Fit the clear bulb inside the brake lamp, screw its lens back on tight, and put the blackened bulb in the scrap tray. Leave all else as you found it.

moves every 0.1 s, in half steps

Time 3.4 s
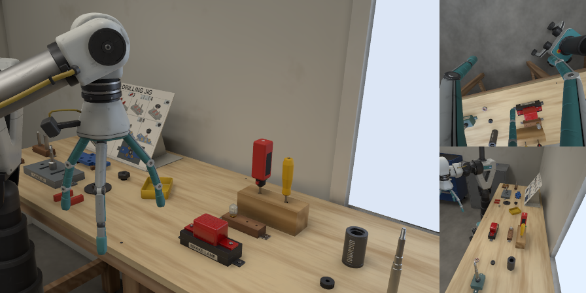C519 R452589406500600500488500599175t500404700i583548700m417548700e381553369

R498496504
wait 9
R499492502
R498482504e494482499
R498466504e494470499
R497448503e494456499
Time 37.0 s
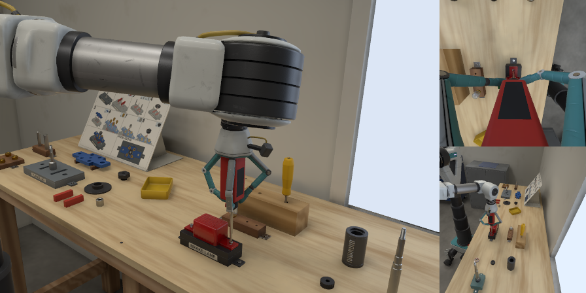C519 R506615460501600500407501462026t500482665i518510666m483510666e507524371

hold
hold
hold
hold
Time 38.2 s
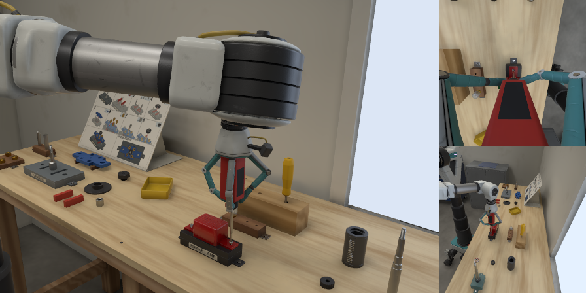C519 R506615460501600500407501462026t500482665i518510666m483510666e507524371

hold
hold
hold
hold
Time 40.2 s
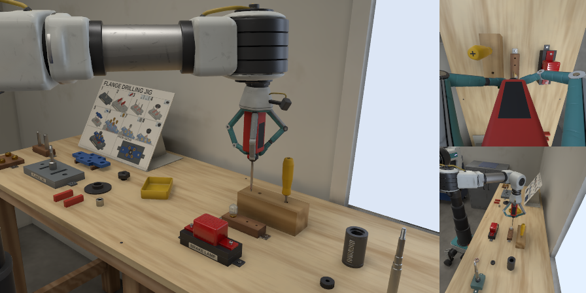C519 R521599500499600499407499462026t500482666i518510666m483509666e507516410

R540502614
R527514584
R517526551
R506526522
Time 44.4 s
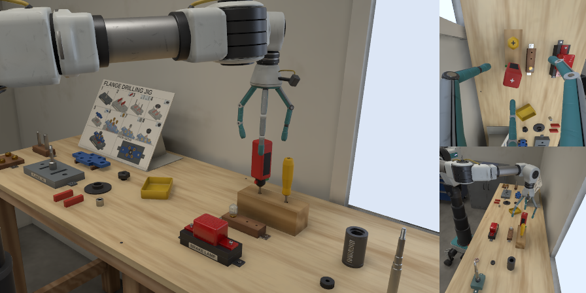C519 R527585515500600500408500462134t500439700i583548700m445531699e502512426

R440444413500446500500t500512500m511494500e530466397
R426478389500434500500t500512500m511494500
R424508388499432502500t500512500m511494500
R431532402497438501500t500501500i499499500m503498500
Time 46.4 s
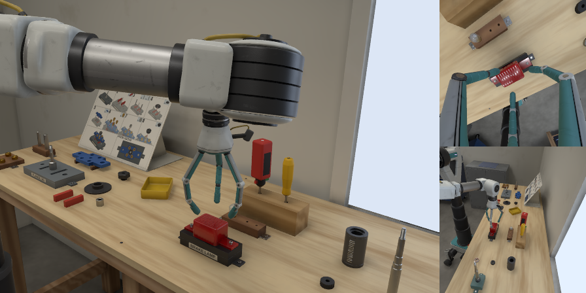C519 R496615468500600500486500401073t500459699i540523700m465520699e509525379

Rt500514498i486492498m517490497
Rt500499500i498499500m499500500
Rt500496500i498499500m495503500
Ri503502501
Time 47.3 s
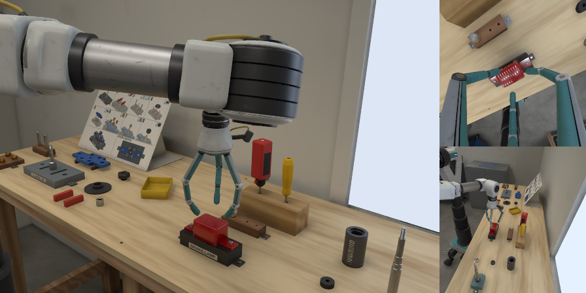C519 R496616468500600500486500401068t500460699i535520699m465520699e509525379

R496552500e499520508
R497554501
R498544499
R498532499
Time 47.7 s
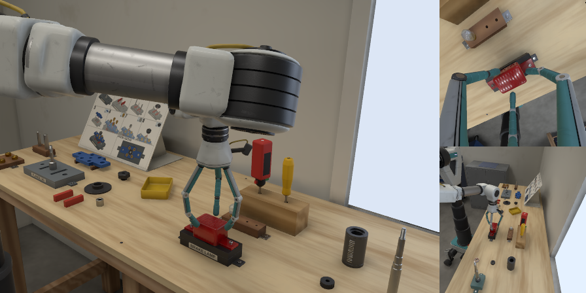C519 R496625468500600500486500401068t500460699i535520699m465520699e508529380

R498518499
hold
hold
hold
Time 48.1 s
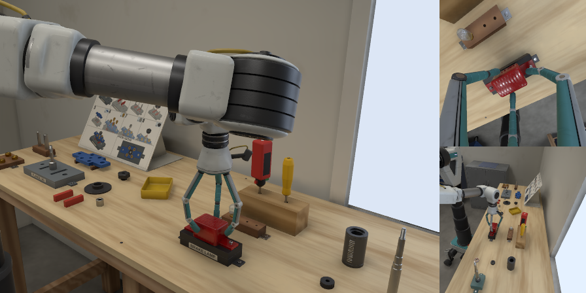C519 R496627468500600500486500401068t500460699i535520699m465520699e508530380

hold
Rt500505500i495497500m504497500
Rt500511500i490494500m509495500
Rt500512500i490494500m510494500
Rt500510500i491495500m510495500
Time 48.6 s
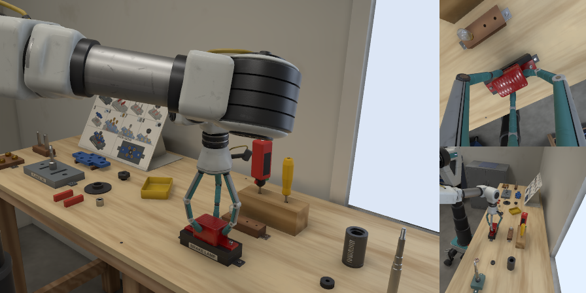C519 R496627468500600500486500401054t500467700i529517700m470518700e508530380

Rt500506498i491495497m509494498
Rt500514496i481489494m519488495
Rt500522493i472484490m528482490
Ri473485491
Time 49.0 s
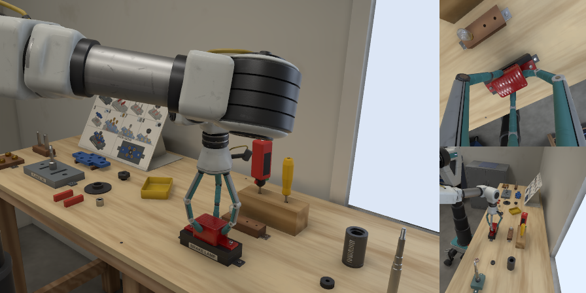C519 R496627468500600500486500401051t500469699i526516699m471517699e508530380

Ri474485491
hold
Rm527482490
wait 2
R496490500
R496484500
R497474501
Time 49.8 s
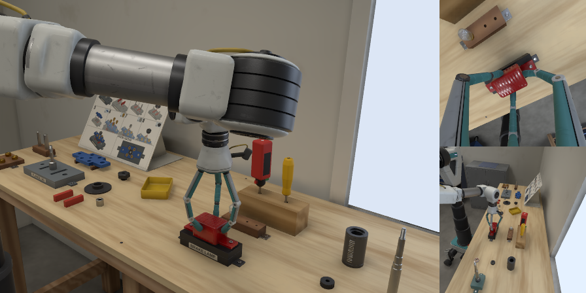C519 R496626468500600500486500401051t500469698i526516699m471517699e508530380

R497466501t500520495m526481491
R497442501
R492420503
R462418516
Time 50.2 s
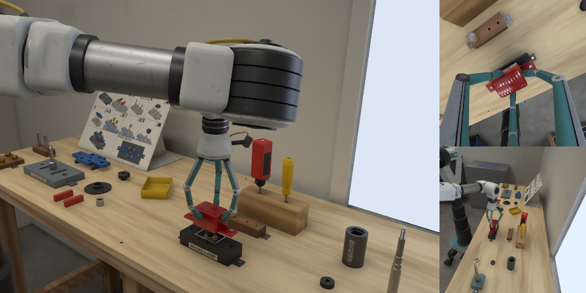C519 R496617468500600501486501401051t500469699i526516699m471517699e509526379

R425436531
R393464549e505488568
R377484557
R371494561499500502500
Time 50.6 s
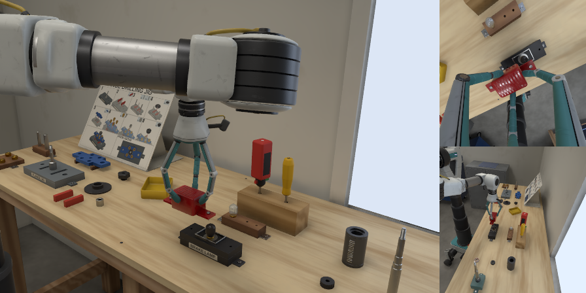C519 R480611475500600500486500401051t500469699i526516699m471517699e509524388

R367496560i475486492m526480490
R368498558
R373504556
R395528546502500501500
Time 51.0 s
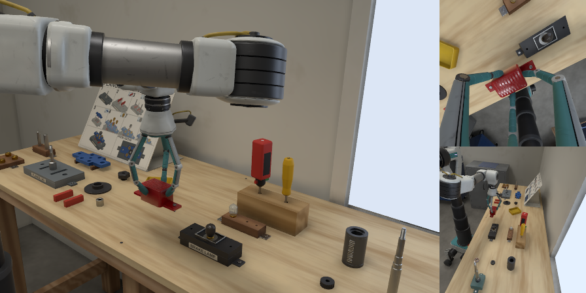C519 R459612485500600500486500401051t500469699i525516699m470516699e508526406

R425552532
R457572518
R480580506i477485492m528481490e491546511
R493574501
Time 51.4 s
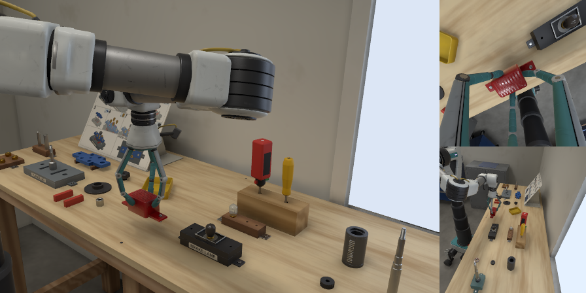C519 R452623488499600500486500401051t500468699i526516699m471517699e505533414

R496564498
R498544499
R496526498
R497510501
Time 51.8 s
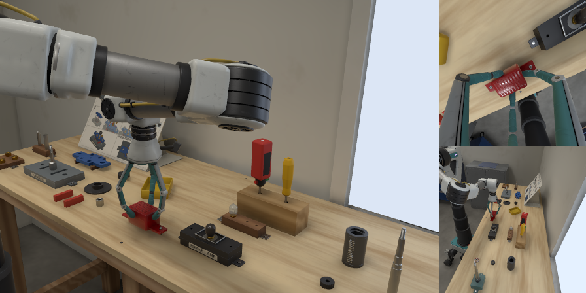C519 R452630488499600501486501401051t500468699i526516699m471517699e504538415

hold
hold
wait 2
R498512499
R498526499502500501500
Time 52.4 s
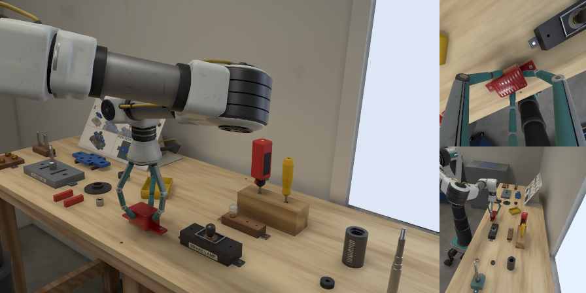C519 R452631488499600501486501401051t500468699i526516699m471517699e504538415

R498534499
R498530499
R496520500
hold
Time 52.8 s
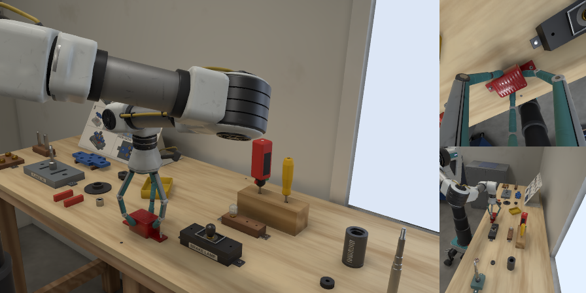C519 R452636488499600501486501401051t500468699i526516699m471517699e504542414

R497502501
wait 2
Rt500510498i488492497m514490496
R497498501500500500500t500501500i500500501m500500501
Rt500499500i501501500m499501500
Rt500499500i501501500m499501500
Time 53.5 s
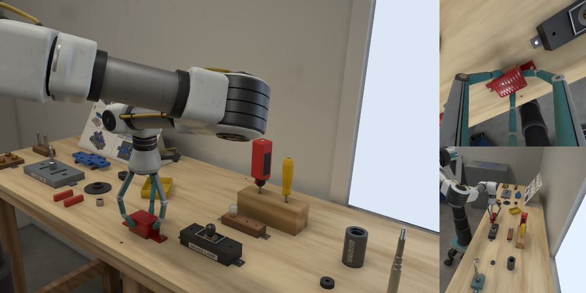C519 R452636488499600501486501401054t500467699i527516699m469518700e504542414

R498498499t500498500i501501500m499500500
R498494499t500498500i502501500m498500500
R498470499
R500442500
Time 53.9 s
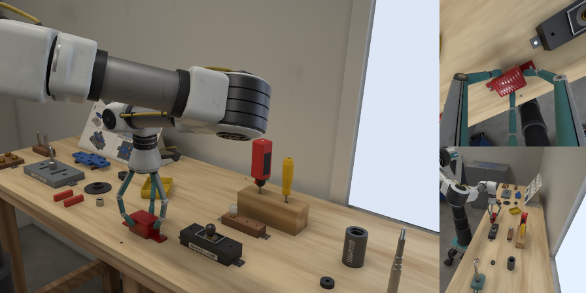C519 R453634488499600501486501401059t500464699i529517699m467518700e504541414

R508410497i503501500m501500500
R517396490m501500500
R541414481498500499500t500499500
R561446470
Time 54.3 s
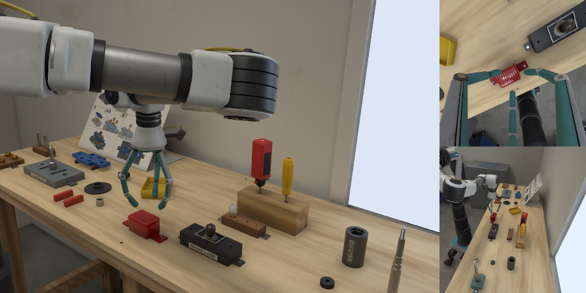C519 R457620486499600502486501401060t500464699i532518699m468518700e506533411

R576476466
R582492462t500499501
R584496463
R582498462498500499500
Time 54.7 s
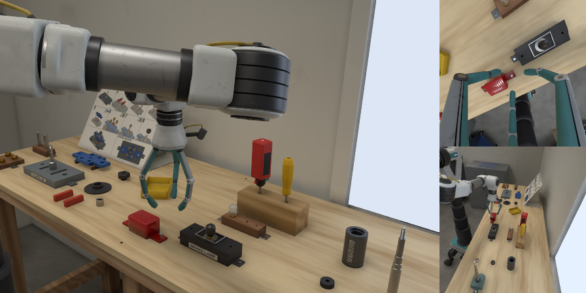C519 R470618480499600501486501401061t500462700i532518699m468518700e509529399

R581498464
R581498464499500497500e502482440
R581498464499500497500
R580498463
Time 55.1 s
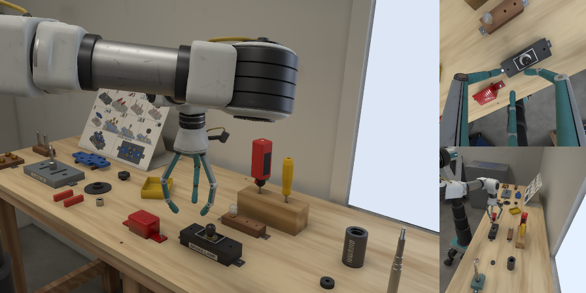C519 R484619474499600500486500401061t500462700i532518699m468518700e509527389

R572500466
R560500472
R540500483
R521502492
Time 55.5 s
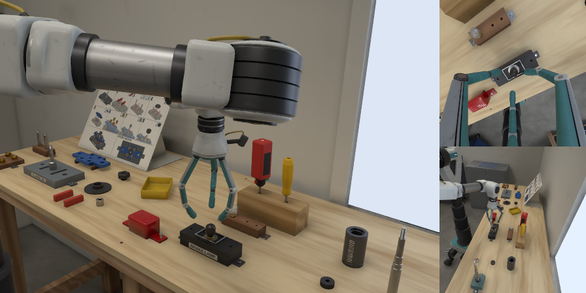C519 R494619469499600500486500401061t500462700i532518699m468518700e509526382

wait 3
R496498500
hold
hold
R497514501t500506500i496497500m505497500
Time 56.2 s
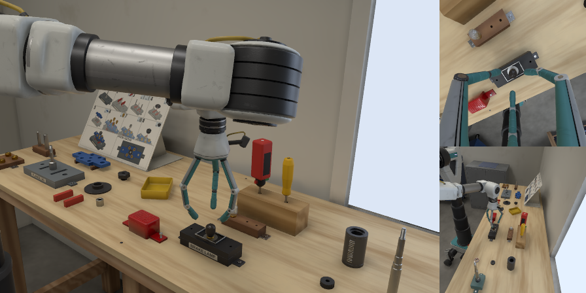C519 R494619469500600500486500401061t500462700i532518699m468518700e509526381

R498528499t500512500i491495500m510495500
R498538499t500504499i495497499m505497499
R498538499t500511497i486492497m514492496
R498536499t500503500i498499500m503499500
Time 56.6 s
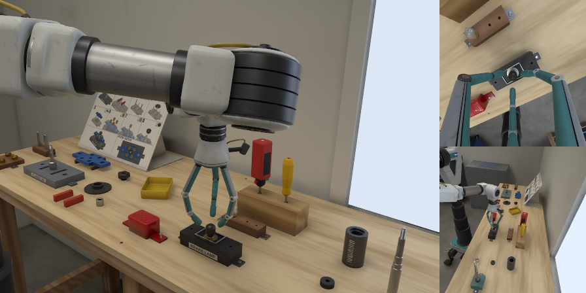C519 R494624469500600500486500401042t500471699i523513698m477513698e509529382

R498532499t500504500i497498500m504498500
R498528499t500510498i489494497m512493497
R497520501t500499500i501501501m498501501
R497512501t500497501
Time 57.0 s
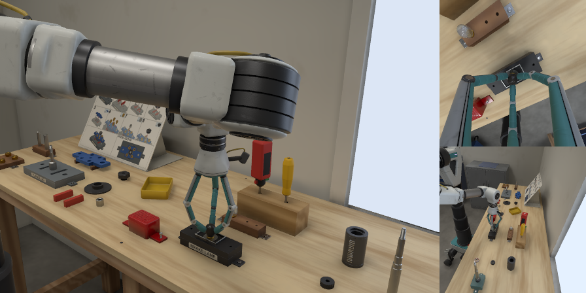C519 R494630469500600500486500401023t500481697i515509697m485509697e508531382

Ri508505503m492505503
Ri503502501m497502501
hold
hold
Rt500505500i495497500m505497500
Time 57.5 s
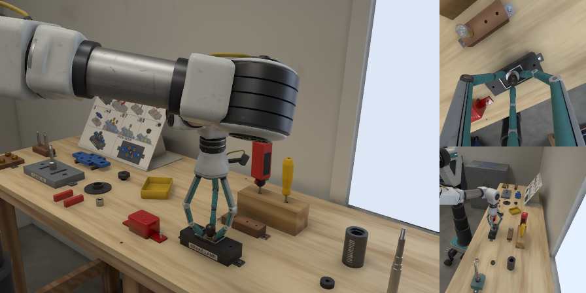C519 R494630469500600500486500401038t500475699i522513700m478513700e508532383

Rt500511500i490494500m510494500
Rt500512500i489494500m511494500
Rt500505499i493496498m507496498
Rt500517493i478487490m523487489
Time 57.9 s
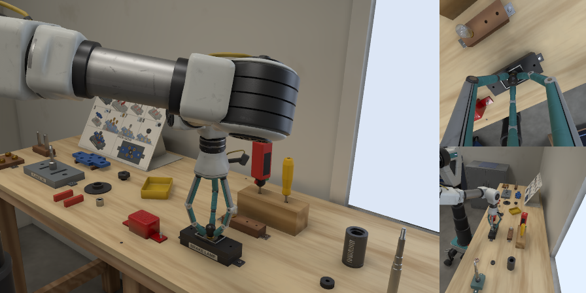C519 R494630469500600500486500401021t500483700i515509700m485509701e508532383

Rt500530486i462478479m539477478
Rt500535484i457475475m544474474
Rt500538481i453473470m548472469
Rt500538481i451472469m549471468
Rm549470468
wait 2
R496490498
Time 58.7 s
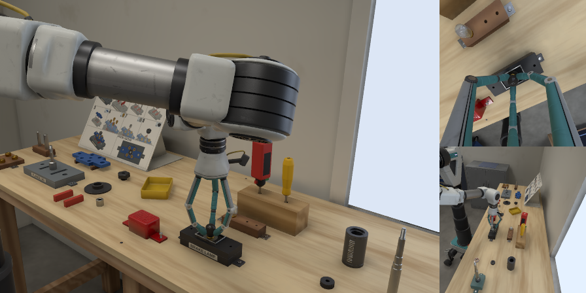C519 R494631469500600500486500401017t500486697i513507699m487508699e508532383

R496484498
R496478498
R496472498
R496470498
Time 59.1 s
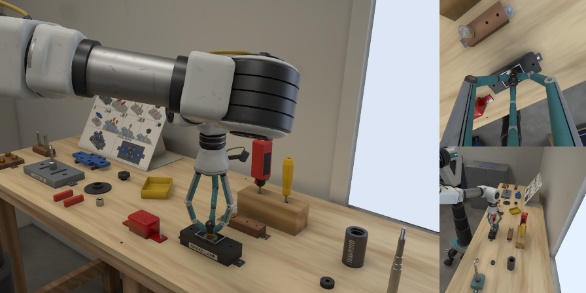C519 R494628469500600500486500401017t500486697i513508699m487509699e508531382

R497470503
R494452508498500499500
R487434520t500537483i451472468m550469467e504468515
R469438552e506468546
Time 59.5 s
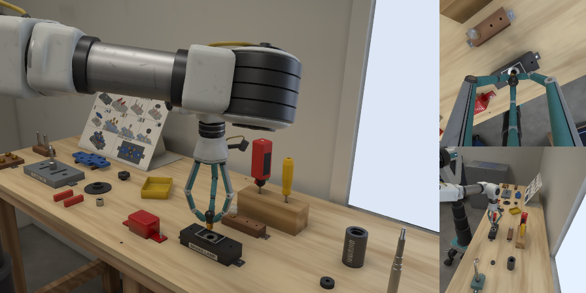C519 R493620470500600500486500401017t500486697i513508699m487509699e509528382

R450458585
R434480611
R428494624
R425498626
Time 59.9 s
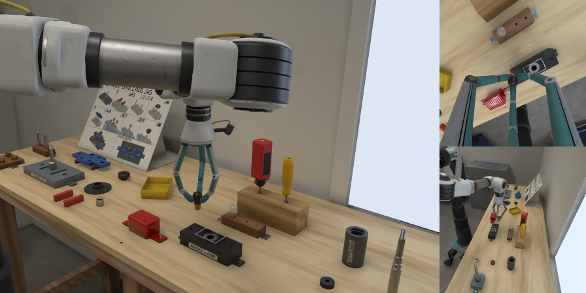C519 R484617487500600499486499401017t500486697i513508699m487509699e509526399

R425498626
R425498626e468508628
R427498627e461506625
R427498627e453506623
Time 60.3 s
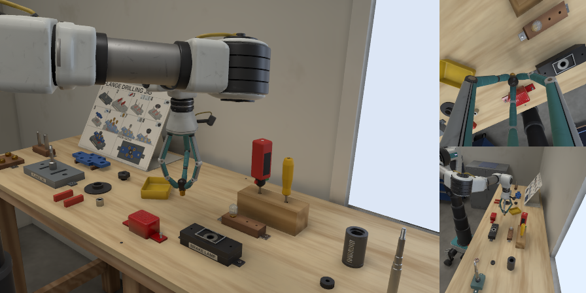C519 R473617508500600499486499401017t500486697i513508699m487509699e504528421

R427496627e445510620
R426498625e437510619
R426498625t500536484i450473468e430510616
R426498625e422506614
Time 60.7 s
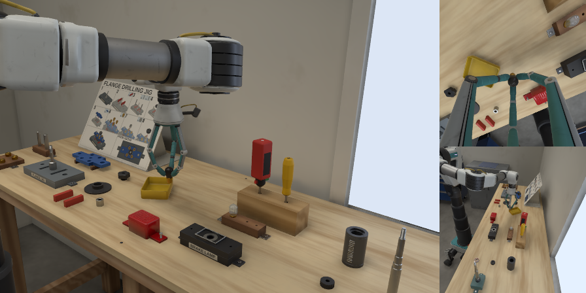C519 R461617528500600499486499401017t500486697i513508699m486509699e494529442

R426500625
R432508616
R438520602
R458536571
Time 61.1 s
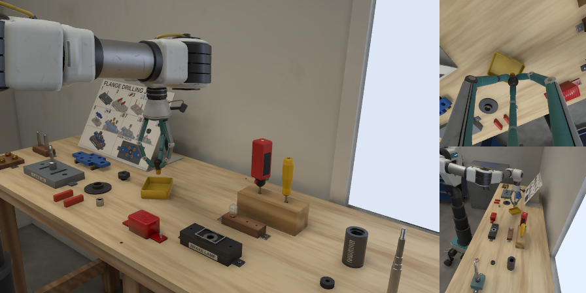C519 R451619547500600499486499401017t500486697i512508699m486509699e479531459

R476542540
R489536515
R497522503
R498510499503500499500
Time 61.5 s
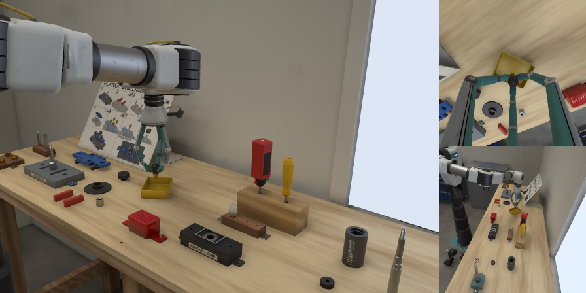C519 R449625550500600499486499401017t500486697i512508699m486509699e474535463

hold
hold
hold
hold
R498516499
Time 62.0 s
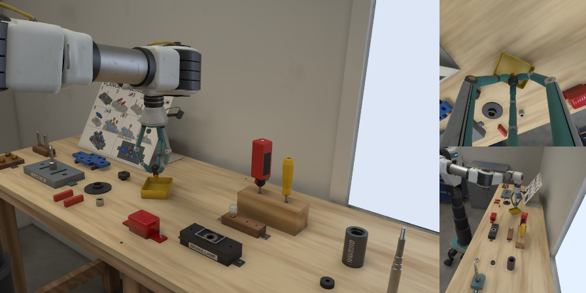C519 R449625550500600500486500401017t500486697i512508699m486509699e474535463

R499532497
R499546497
R498546499
R498540499e489516506
